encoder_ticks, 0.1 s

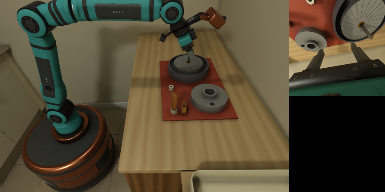R joints 28 11 83 2 61 -5, 779 -367 160, 39 -16 -91, 40 92 1, 80. Camera 365 -933 567, 21 70 -68, 93 -36 -9
2362,2174,2992,2075,2739,1994,80

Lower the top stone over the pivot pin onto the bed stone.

2417,2203,2986,2085,2714,1963,80
